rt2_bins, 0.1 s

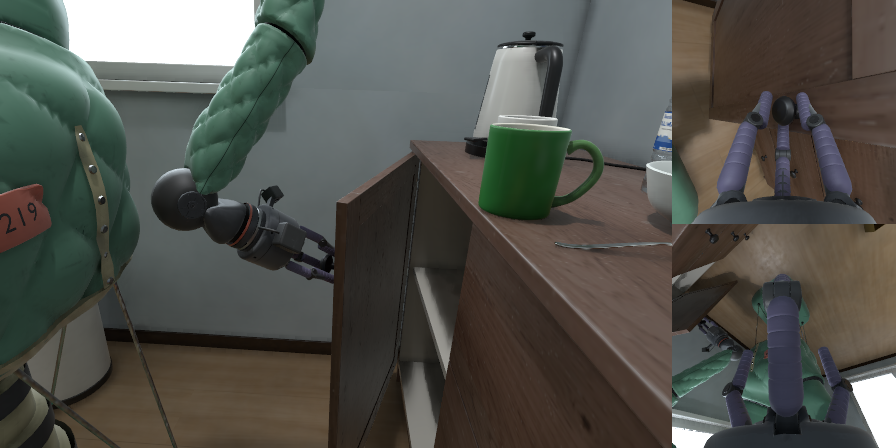R 394 -253 1045, 0 0 -100, 0 -100 0, 102. L 411 227 658, 70 45 -55, 53 19 83, 33. Camera 444 -308 931, -4 94 -35, 100 5 3

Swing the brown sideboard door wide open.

0 128 128 128 128 128 128 0 116 134 128 128 128 121 255
